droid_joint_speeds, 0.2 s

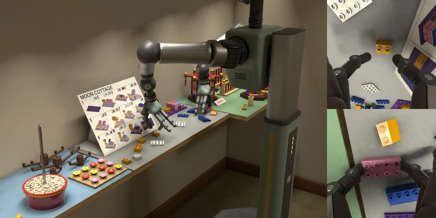R joints 91 42 -117 111 -68 1 67, 413 -215 803, -16 1 -99, -1 100 1, 56, tips 0 -37 145, 23 88 141, 0 37 146, -23 89 140. L joints 101 56 -124 114 -58 4 -32, 439 263 832, -5 -18 -98, 100 5 -6, 36, tips 0 28 145, 23 -98 133, 0 -25 146, -23 -102 130. Torso joints 724. Base. Camera -749 1889 1603, 54 -78 -32, -82 -57 0

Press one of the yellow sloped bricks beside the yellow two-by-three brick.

[0.00, 0.00, 0.00, 0.01, 0.00, 0.00, 0.01, 0.67, 0.000, 0.000, 0.000, 0.000, -0.007, 0.004, 0.000, 0.000, 0.000, 0.000, 0.000, 0.000, 0.00, 0.00, 0.00, 0.00, 0.00, 0.00, 0.00, 0.70, 0.000, 0.000, 0.000, 0.000, 0.000, 0.000, 0.000, -0.005, 0.000, 0.000, 0.000, 0.000, 0.000, 0.000, 0.000, 0.00]
